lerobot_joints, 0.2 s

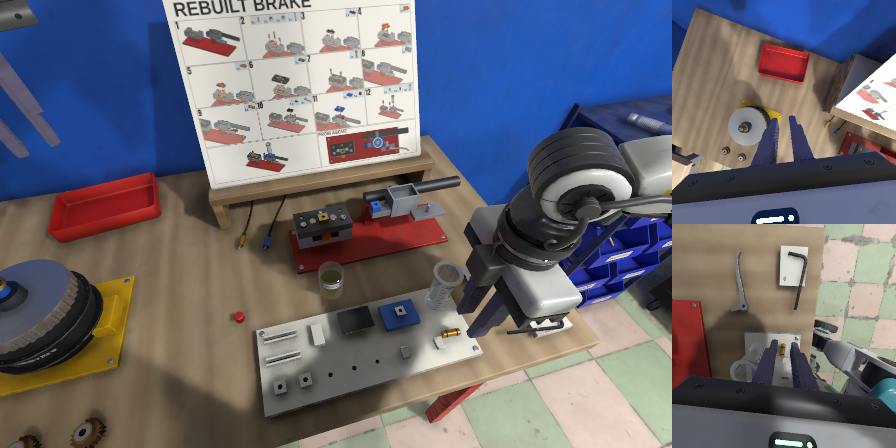R joints 106 51 -112 128 -88 76 -24, 349 -194 60, 0 0 -100, -99 -16 0, 24. L joints 123 58 -95 103 -83 108 -92, 456 342 287, 19 18 -97, 71 -71 1, 20. Torso joints 335. Base. Head 0 48. Camera 149 0 483, 67 0 -74, 0 -100 0
{"right_j1.pos": 106.0, "right_j2.pos": 51.0, "right_j3.pos": -112.4, "right_j4.pos": 127.9, "right_j5.pos": -88.0, "right_j6.pos": 76.1, "right_j7.pos": -24.5, "right_grip.pos": 19, "left_j1.pos": 122.7, "left_j2.pos": 58.0, "left_j3.pos": -95.0, "left_j4.pos": 103.0, "left_j5.pos": -83.3, "left_j6.pos": 107.6, "left_j7.pos": -91.9, "left_grip.pos": 15, "t1.pos": 335.4, "forward.pos": 0.0, "left.pos": 0.0, "turn_left.pos": 0.0, "pan.pos": 0.0, "tilt.pos": 47.9}

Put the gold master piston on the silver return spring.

{"right_j1.pos": 105.9, "right_j2.pos": 51.1, "right_j3.pos": -112.5, "right_j4.pos": 128.0, "right_j5.pos": -88.2, "right_j6.pos": 75.9, "right_j7.pos": -24.5, "right_grip.pos": 19, "left_j1.pos": 122.7, "left_j2.pos": 57.9, "left_j3.pos": -95.0, "left_j4.pos": 103.0, "left_j5.pos": -83.3, "left_j6.pos": 107.7, "left_j7.pos": -91.9, "left_grip.pos": 15, "t1.pos": 335.4, "forward.pos": 0.0, "left.pos": 0.0, "turn_left.pos": 0.0, "pan.pos": -0.1, "tilt.pos": 47.9}
